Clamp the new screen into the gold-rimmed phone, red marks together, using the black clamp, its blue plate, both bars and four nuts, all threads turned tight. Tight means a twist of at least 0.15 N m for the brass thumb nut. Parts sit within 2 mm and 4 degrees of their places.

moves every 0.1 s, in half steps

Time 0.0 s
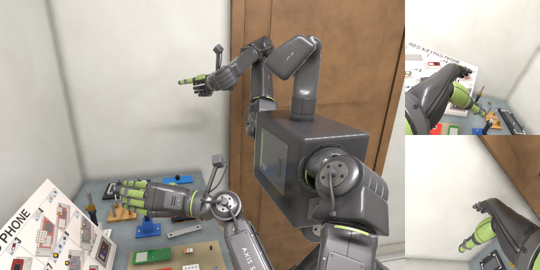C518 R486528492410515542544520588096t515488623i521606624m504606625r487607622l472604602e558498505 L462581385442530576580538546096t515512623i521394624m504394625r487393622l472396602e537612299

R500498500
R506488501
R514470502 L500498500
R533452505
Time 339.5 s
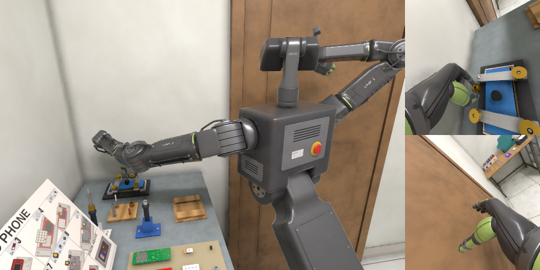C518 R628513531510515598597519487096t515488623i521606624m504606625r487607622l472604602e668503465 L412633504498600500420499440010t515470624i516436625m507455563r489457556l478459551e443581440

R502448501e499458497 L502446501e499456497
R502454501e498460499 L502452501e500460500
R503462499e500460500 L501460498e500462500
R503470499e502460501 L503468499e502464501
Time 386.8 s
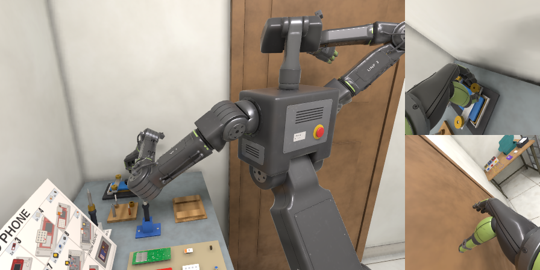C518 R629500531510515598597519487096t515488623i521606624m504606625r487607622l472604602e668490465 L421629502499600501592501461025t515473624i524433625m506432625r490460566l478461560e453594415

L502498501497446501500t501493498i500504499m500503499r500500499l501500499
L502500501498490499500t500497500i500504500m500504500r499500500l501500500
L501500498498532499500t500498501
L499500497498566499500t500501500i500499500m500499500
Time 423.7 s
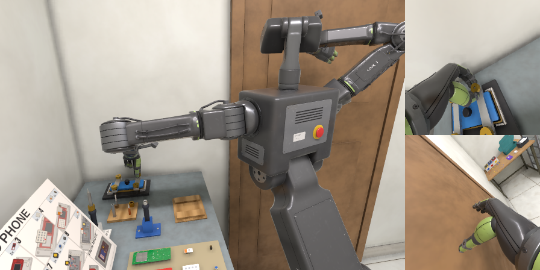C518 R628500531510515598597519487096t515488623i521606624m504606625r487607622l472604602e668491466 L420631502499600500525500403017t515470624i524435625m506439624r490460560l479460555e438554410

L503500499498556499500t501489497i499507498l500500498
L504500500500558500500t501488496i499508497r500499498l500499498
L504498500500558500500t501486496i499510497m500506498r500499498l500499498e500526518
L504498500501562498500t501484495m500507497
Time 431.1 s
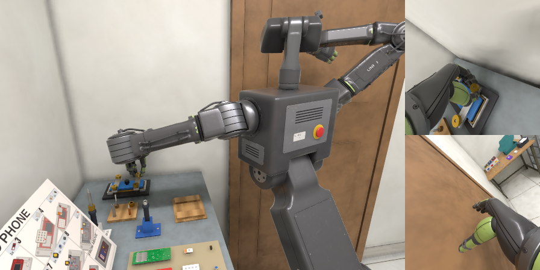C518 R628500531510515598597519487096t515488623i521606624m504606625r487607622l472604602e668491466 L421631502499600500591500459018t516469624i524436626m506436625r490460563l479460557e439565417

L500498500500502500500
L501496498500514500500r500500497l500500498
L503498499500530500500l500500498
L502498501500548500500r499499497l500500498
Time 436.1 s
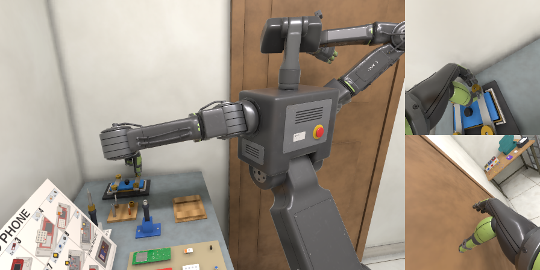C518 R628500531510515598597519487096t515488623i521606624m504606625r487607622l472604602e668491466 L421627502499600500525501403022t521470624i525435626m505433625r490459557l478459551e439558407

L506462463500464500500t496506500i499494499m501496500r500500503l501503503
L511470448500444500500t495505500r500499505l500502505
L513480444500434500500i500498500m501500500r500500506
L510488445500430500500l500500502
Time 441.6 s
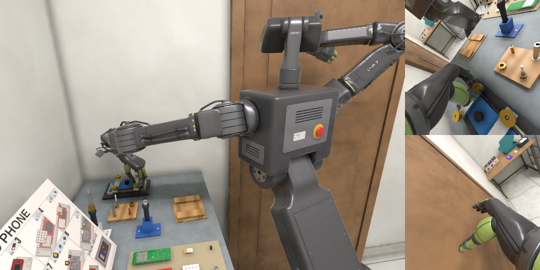C518 R629500531510515598597519487096t515488623i521606624m504606625r487607622l472604602e668490466 L424631480502600502404501528012t510466623i523436626m506442623r490457556l478458551e440563432

hold
Lt507486496
hold
Lt507487496m500500499
L497500492499494502500t504492498i499509498
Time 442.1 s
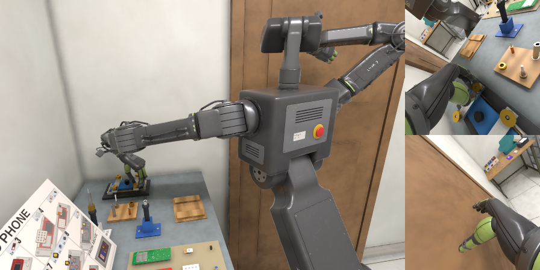C518 R629500531510515598597519487096t515488623i521606624m504606625r487607622l472604602e668490466 L424631480502600502404501528012t511467623i524436626m506444623r490457556l478458551e440563432

L497500492499478502500t500499500i500502500m500500501
L498500490499456502500t500502500i500498500m500498501
L498500490499436502500t500504500i500496499m500496500e493490444
L499500493499430502500t502506500i499494499m500493500r500501501l500501501
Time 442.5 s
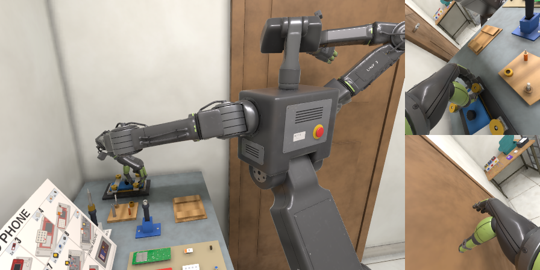C518 R628500531510515598597519487096t515488623i521606624m504606625r487607622l472604602e668490466 L424631480500600502400500500018t509470623i524434626m505441623r490457556l478458551e439562425

L500500496500438500500t505506500i500496499m500491501r500501502
L501498498500456500500t505501501i500506500m501495502r500502510l501502509
L503498499500474500500t503501501i500505500m501497502l501502508
L502498501500488500500i500506500m501498501
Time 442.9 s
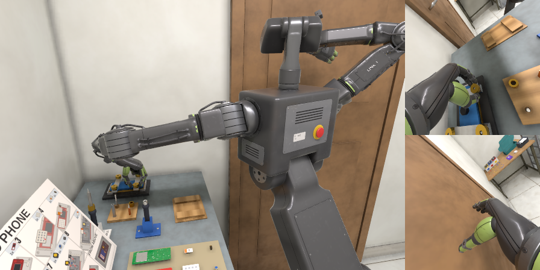C518 R628500530510515598597519487096t515488623i521606624m504606625r487607622l472604602e668491466 L424631479500600501406501466025t514474624i524435626m506432625r490460565l479461559e439561416

Lt501497500m500501500
L500498500500504500500t502486497i499507498m500507498r500500499l500500499
L500498500500518500500t502478493i498511496m499511496r500500497l501500497
L502498501500536500500t502482494i498510496m499508497
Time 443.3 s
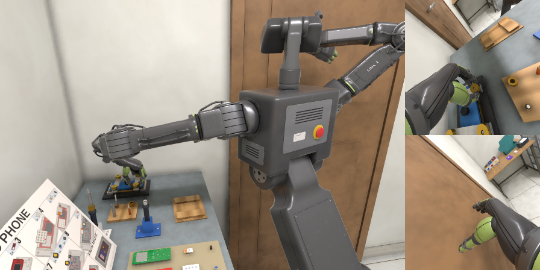C518 R628500530510515598597519487096t515488623i521606624m504606625r487607622l472604602e668491466 L424631479500600501403501475018t515470624i524437625m506437624r490460563l479461557e439561417

L503498504502554501500t502484495i498511497r500500497l501499497
L503496504500560500500t501482495i498512497m500506498r500500497
L504496502499552502500t499480494i498514496m500507498l500500498
L502498501499534502500t497478492i498515495m500507497r500500497l500500498
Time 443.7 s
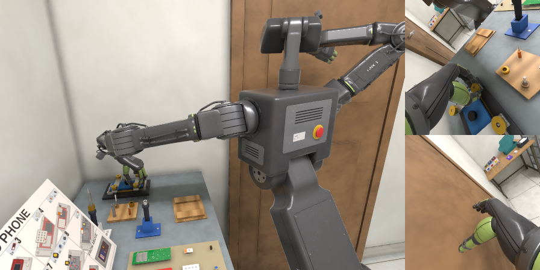C518 R628500531510515598597519487096t515488623i521606624m504606625r487607622l472604602e668491466 L424631479500600502401500513017t520469624i524436626m505439624r490460560l479460555e439563427

L502498501500516500500i498516494l500500498
L503498499500506500500t495478491r500499497l500499498
Lt494478492l500499498
hold
Lt493478492i498515495m501505498r500499499l500499499
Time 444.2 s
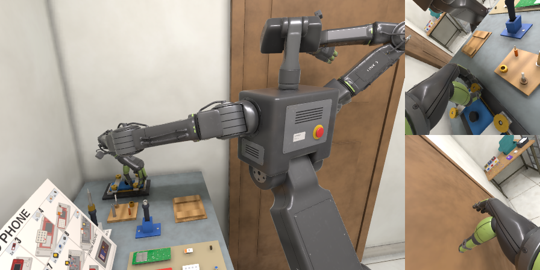C518 R628500531510515598597519487096t515488623i521606624m504606625r487607622l472604602e668491466 L424631479501600501401500517016t520469624i524436626m505439623r490459557l478459552e439563428

hold
L502496501500510500500e499492511
L502498501500532500500t492478491r499499499
L502498501500540500500
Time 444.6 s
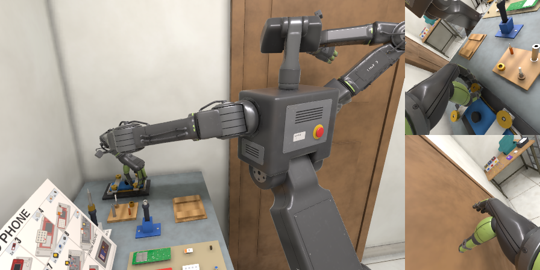C518 R628500531510515598597519487096t515488623i521606624m504606625r487607622l472604602e668490466 L424631479501600501405500530016t520469624i524436626m506439624r490458556l478459551e439562431

L502496501500526500500t491478492
hold
hold
Lt503481493i497516494
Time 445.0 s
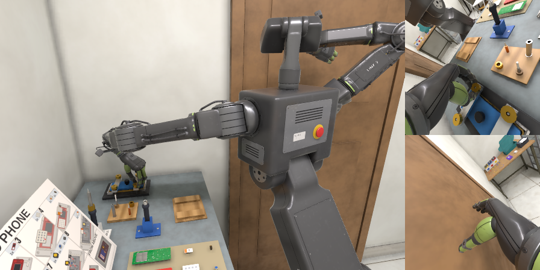C518 R628500531510515598597519487096t515488623i521606624m504606625r487607622l472604602e668490466 L424631480501600501407501537011t506464622i525436626m506440623r489457556l478458551e440563433

Lt508485495i497517494
hold
L498498495499492502500t505491498i497510497m500502499
L498498495499474502500t500498500i499502500m500501500
L498498495499452502500t499501500i500498500m500498500
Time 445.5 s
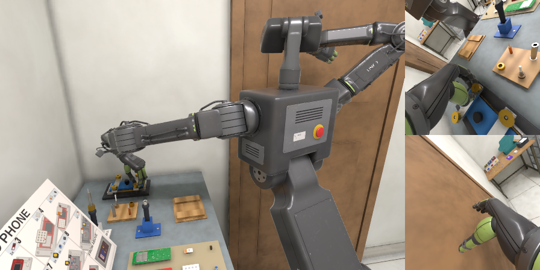C518 R629500531510515598597520487096t515488623i521606624m504606625r487607622l472604602e668490466 L424631480500600501403500525013t505466622i525436626m506440624r489457556l478458551e440563431

L499498497500428500500t500503500i500496500m500496500
L500498496500418500500t501504500i500495500m500495500
L500498496500430500500m500497500e497488437
L501496498502450501500t510502502i499507500m500502502r501502510l501502509
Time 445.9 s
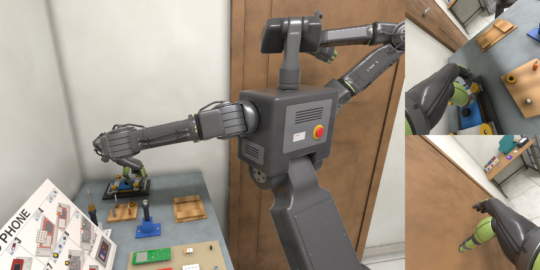C518 R628500531510515598597519487096t515488623i521606624m504606625r487607622l472604602e668491466 L424631479500600501402500478021t505469622i525431626m506435624r489457556l478458551e439562419

L502496501502472501500t510502502i499507499m500502501
L502498501501488498500m500498501
Lt501492499i499502499m500501499r500500501l500500501
L502498501500504500500t500483495i499505498m500505497r500500497l500500497
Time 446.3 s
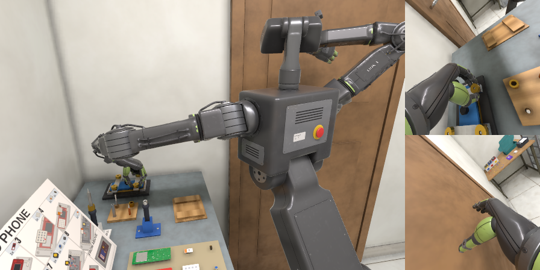C518 R628500531510515598597519487096t515488623i521606624m504606625r487607622l472604602e668491466 L424631479500600501406501466020t513471624i524436625m506436625r490460565l479461559e439561416

L502498501500518500500t499486496i499504499m500504498
L504498502500536500500t499487496i499505499m500504499r500500497l501500497
L504496502500554500500t499485495i499507498m500505498r500500497l501499498
L504496502499560502500t499483494i499509497m500506498l501499498
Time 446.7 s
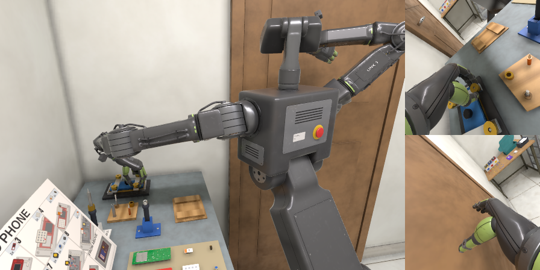C518 R628500531510515598597519487096t515488623i521606624m504606625r487607622l472604602e668491466 L424631479501600501400501495018t513469624i524436625m506437624r491460561l479460555e439562422

L504496502499552502500t499480493i499510497m500507497r499500497l500500498
L504496502500536500500t498478492i498511497m500508497l500500498
L503498499500518500500t501478492i498512496r500499497l500500498
Lt503478492i497514495m499507497l500499498
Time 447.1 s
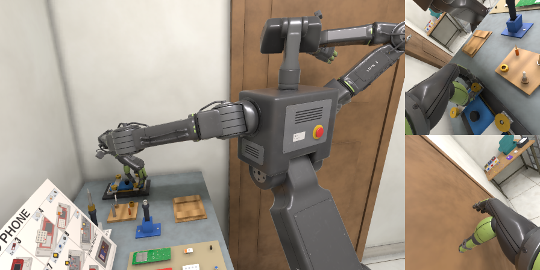C518 R628500531510515598597519487096t515488623i521606624m504606625r487607622l472604602e668491466 L424631480501600502401500517010t505463621i525436625m506440623r490459558l479460553e439563429

Lt506481494i497515496m499507498l500499498
L500496496
Lt509483494i498516495m500506498r499499499l500499499
Lt510485495i498513496
Lt506491498i498507498m500503499r500499500
Lt501498500i499501500m500501500r501501501l500501500
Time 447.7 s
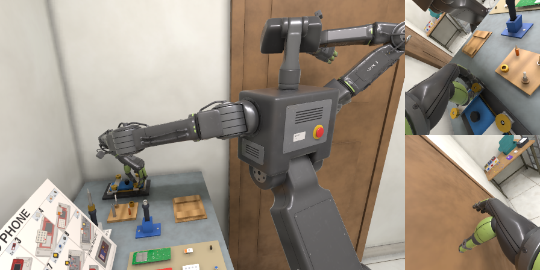C518 R628500531510515598597519487096t515488623i521606624m504606625r487607622l472604602e668491466 L424631480501600502401500517009t505463622i524436626m506441624r490458556l478458551e439563429

Lt499501500i499498500m500498500
Lt500503500i500496500m500496500
Lt502508500i500493499m500492500r500500501l501500501
Lt508511502i500495500m500491501r499501504l501501503
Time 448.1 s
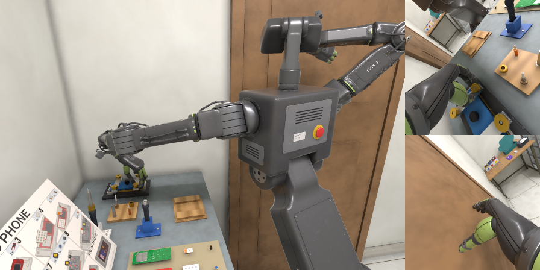C518 R628500531510515598597519487096t515488623i521606624m504606625r487607622l472604602e668491466 L424631479500600502401500517018t504467622i524432626m506436624r491459557l478459551e439563428

Lt510510502i500498500m500492501
Lt508505502i500501500m500498501r500500506l500501505
L502498501500492500500t504501501l500501504
L502498501500474500500r500499503l500501504
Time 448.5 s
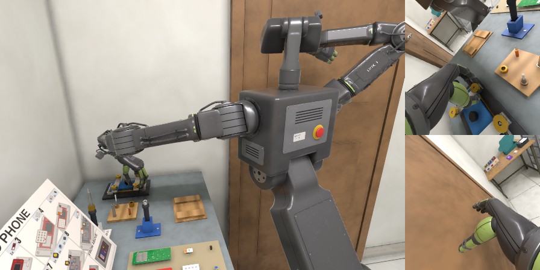C518 R628500531510515598597519487096t515488623i521606624m504606625r487607622l472604602e668491466 L424631479500600501401500512031t514476625i524430626m506431625r490459564l478461557e439563428

L503498499500450500500r500500502l500500502e496492461
L501498498500426500500m501500500l500500502
L501498498500410500500
L503498499500404500500
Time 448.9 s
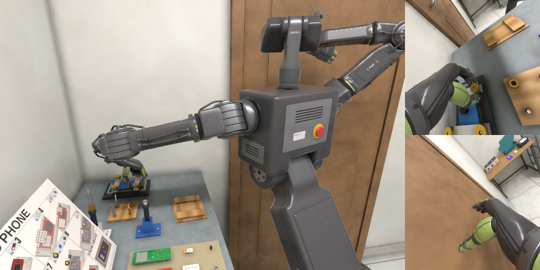C518 R628500531510515598597519487096t515488623i521606624m504606625r487607622l472604602e668490466 L424631479500600501406500465030t514476625i524430626m506431625r490460566l478461560e439561416

L503496499500408500500
L503496499502426501500
L504496502503452499500
L504498502503478499500
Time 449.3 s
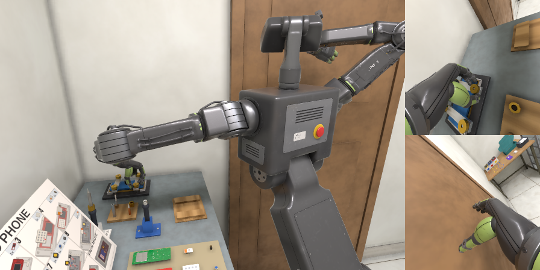C518 R628500530510515598597520487096t515488623i521606624m504606625r487607622l472604602e668490466 L424631479500600501439501420030t514476625i524430626m507431625r490460566l478461560e441557401

L501498503500494500500
hold
hold
hold
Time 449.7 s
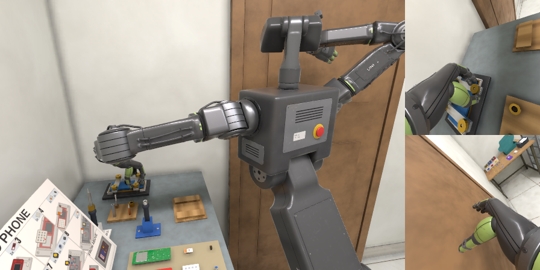C518 R628500531510515598597519487096t515488623i521606624m504606625r487607622l472604602e668490466 L424631479500600501440501420030t514476625i524430626m507431625r490460566l478461560e441557400

L502498501500486500500t501499500i499501500m500501500
L502498501499470502500
L501498498499454502500i500501500
L502498501500444500500
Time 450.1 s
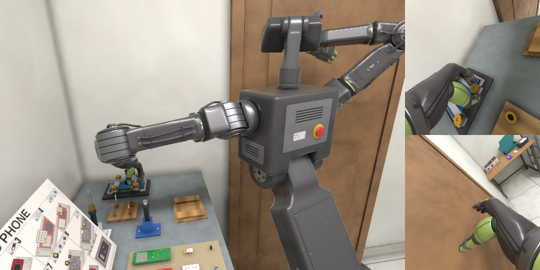C518 R628500531510515598597519487096t515488623i521606624m504606625r487607622l472604602e668490466 L424631479499600500463500407028t515475625i524431626m507432625r490460566l478461560e442555396

L502498501500448500500
L502498501500462500500t500494500i500506500m500505500
L499498502500476500500
L499498502500488500500t500495500i500506500m500505500
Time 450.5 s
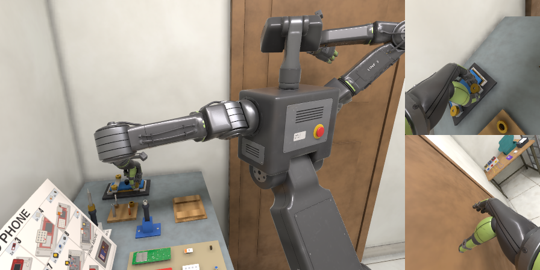C518 R628500530510515598597519487096t515488623i521606624m504606625r487607622l472604602e668490466 L424631479499600500487500401021t515472625i524436626m507436625r490460566l478461560e443552392

Lt500495498i499503499m500502499
L501500503500502500500t501485496i499507498m499505498r500500498l501500498
L501500503500514500500t502477492i498511496m499509496r500500497
L499498502500530500500t502474491i498513496m499510496l501499497
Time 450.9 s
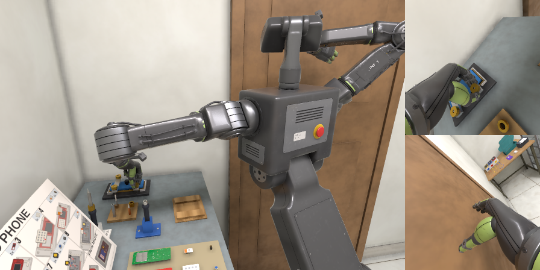C518 R628500530510515598597519487096t515488623i521606624m504606625r487607622l472604602e668490466 L424631479499600500481500402018t516470624i524436626m506438625r490460564l479461558e443552392

L501498503500548500500t502474490i498514495m500510495r500500497
L501498503500560500500t501478493i498513496m500508497r500500497l501500497
L503496504500556500500t501483494i498512496m500505498l500500498e489516537
L504496502500542500500t500480493i498514495m500505498r499500497l500500498
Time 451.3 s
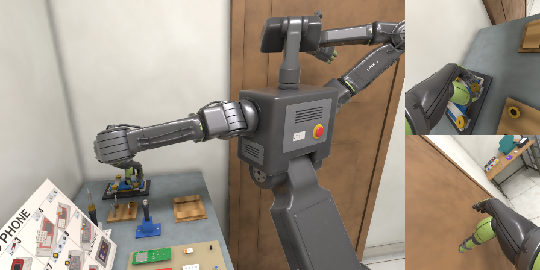C518 R628500531510515598597519487096t515488623i521606624m504606625r487607622l472604602e668490466 L423631479499600501445500416017t518470624i524436626m506440624r491460560l479460555e441556398

L504496502500522500500t499477492i498515495m500506498l500500498
Lt498475491i497516495m500507497r500499497l500499498
Li497515495l500499498
Lr500499498
Lt497475491r499499499l500499499
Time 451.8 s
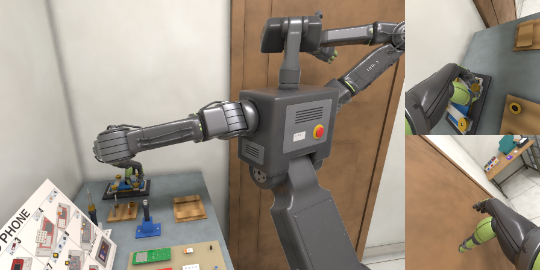C518 R628500530510515598597519487096t515488623i521606624m504606625r487607622l472604602e668490466 L423631479500600501441501420016t518469624i524436626m505440624r490459557l479459552e441557401

hold
L504498502500506500500t497476491r500499499l500499499
L502498501500524500500t496477491i497514495m501506497r500498499
L502498501500540500500
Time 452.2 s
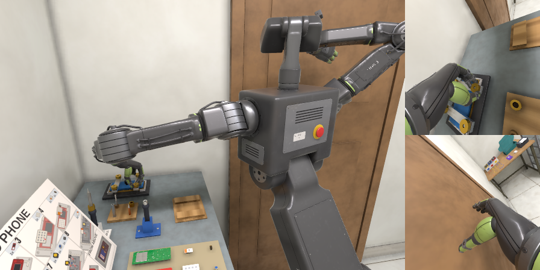C518 R628500530510515598597519487096t515488623i521606624m504606625r487607622l472604602e668490466 L423631479500600501432501427017t518469624i524436626m506439624r490457556l478458551e440558402

L501498503499532502500
hold
L502496501t495476491i498516495
hold
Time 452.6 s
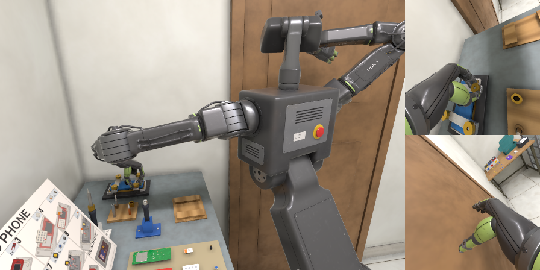C518 R628500530510515598597519487096t515488623i521606624m504606625r487607622l472604602e668490466 L423631479499600501425500434017t518469624i523436626m506439624r490457556l478458551e440559406

hold
hold
L502498501500488500500t496481494i499512496m500505498
L502498501500472500500t498494498i500504499m500502499
L502498501500454500500t500501500i500499500m500499500
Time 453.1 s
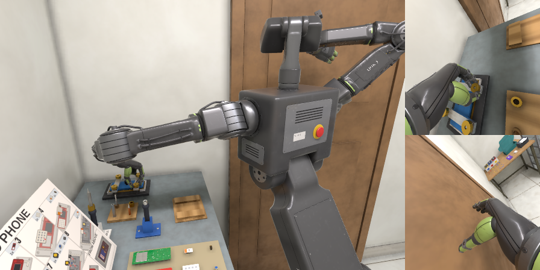C518 R628500531510515598597519487096t515488623i521606624m504606625r487607622l472604602e668490466 L423631479499600501432500426018t517470624i524436626m506438624r490457556l478458551e440558403

L502498501500444500500t501503500i499496500m500497500
L502498501500450500500t501504500i499495500m500496500
L502498501500462500500t499495499i500504499m500500501r500503510l501503509
L502498501500476500500t499487497i500510498m500505499r500503508l501503507
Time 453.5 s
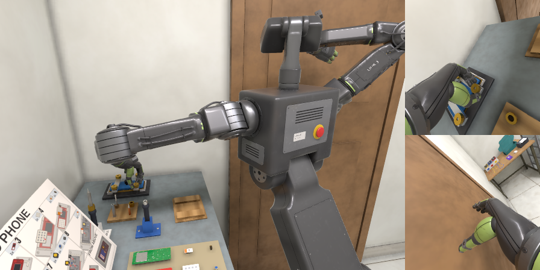C518 R628500530510515598597519487096t515488623i521606624m504606625r487607622l472604602e668490466 L423631479499600501463500407024t517473624i523433626m506435625r490458558l478459553e442555396

L502498501500488500500t500480494i499513497m499509497r500501503l501501503
Lt501480494i498511497m499508497r500500497l501499498
L504498502500502500500t502481494i498510497m500505498
L503498504500516500500r500500497l500500498
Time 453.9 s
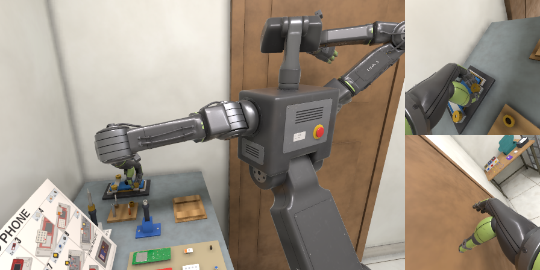C518 R628499530510515598597519487096t515488623i521606624m504606625r487607622l472604602e668490466 L423631479499600501467500405017t515470624i524436625m506439624r490459561l479460556e442554394

L503498504500530500500l500500498
L501498503500548500500t503481494i498511497m500505498r500499497l500500498e491512533
L502498501500562500500t502478493i498512496m500506498l500499498
L504498502500556500500t501476491i498515495r500499498l500499498
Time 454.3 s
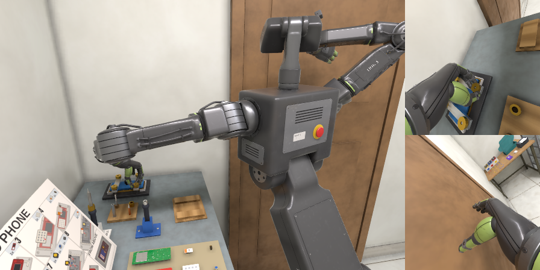C518 R628500531510515598597519487096t515488623i521606624m504606625r487607622l472604602e668490466 L423631479499600501439501421017t518469624i523435626m506440624r490459558l478460553e440557401

L504498500500542500500t499475491m500506498
L505498498500522500500i498516495m500504498r500499499l500499499
L505498498497508501500l500499499
hold
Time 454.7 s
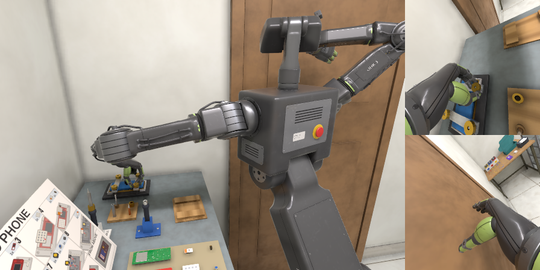C518 R628500531510515598597519487096t515488623i521606624m504606625r487607622l472604602e668490466 L423631479499600501425500434016t520469624i523434626m506441624r490458556l478458551e440559406

Lt496476491i499517494r499499499
L505498498500502500500
hold
hold
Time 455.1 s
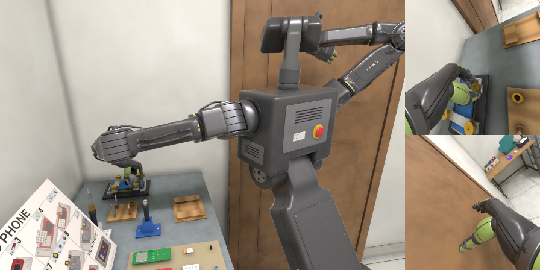C518 R628500531510515598597519487096t515488623i521606624m504606625r487607622l472604602e668490466 L423631479499600501425500434016t519469624i525435626m506441624r489457556l478458551e440559406

L504498500500524500500
L504498500498544499500e497506540
L504498502498534499500
L502498501t495476491i497515495
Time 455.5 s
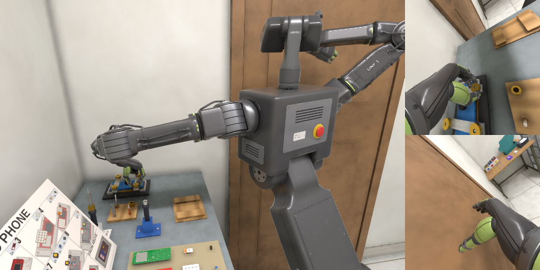C518 R628499531510515598597519487096t515488623i521606624m504606625r487607622l472604602e668490466 L423631479500600501413500450016t519469624i524436625m506440624r489457556l478458551e439560412

hold
hold
L503498499500486500500t496482494i498512497m500504499
L503498499500470500500t498494498i500504499m500502499
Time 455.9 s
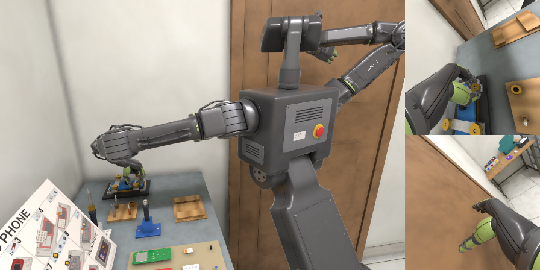C518 R628500531510515598597519487096t515488623i521606624m504606625r487607622l472604602e668490466 L423631479500600500415500447017t519469624i524435626m506439624r489457556l478458551e439560411

L502498501500454500500t500501500i500499500m500499500
L502498501499444502500t501503500i500497500m500497500
L502498501501450503500t501503500i500495500m500496500
L503498499502462501500t497495499i499504499m501500500r501503510l501503509
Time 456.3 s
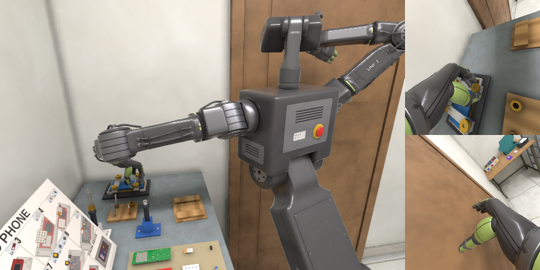C518 R628500530510515598597519487096t515488623i521606624m504606625r487607622l472604602e668490466 L423631479499600500439500421024t519473624i524432626m506436624r489457556l478458551e440557401

L502498501500478500500t497486497i499510498m500505499r501503508l501502507
L502498501500488500500t499477493i498514497m500510497r500501503l501501503
Lt501481494i499510497m500508497r500500497l501499498
L501498503500502500500m500506498
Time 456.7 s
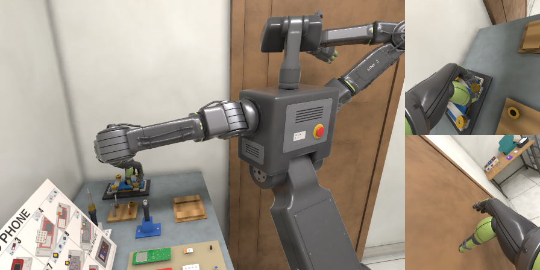C518 R628500530510515598597519487096t515488623i521606624m504606625r487607622l472604602e668490466 L423631479499600501449500414018t516470624i524436625m506438624r490460561l479460556e441556398

L501498503500516500500r500500497l500499498
L501498503500530500500l500500498
L503498504500548500500t502483495r500499497l500500498
L504498502500560500500t501480493i498511496m500506497l500499498
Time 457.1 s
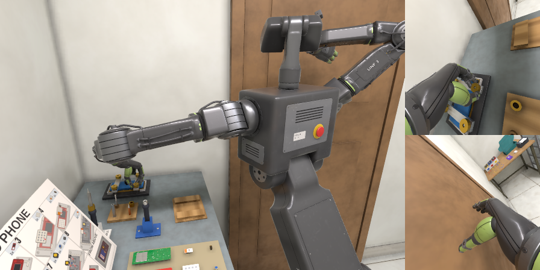C518 R628500530510515598597519487096t515488623i521606624m504606625r487607622l472604602e668490466 L423631479499600501432500427017t518470624i524435625m506439624r490459558l479460554e440558404

L502498501500556500500t500477492i498513496m500507497l500499498e491512551
L502498501500540500500t499475491i498513496m500508497r499499499l500499498
L502496501500522500500t497476491i498514496
Lr500499499
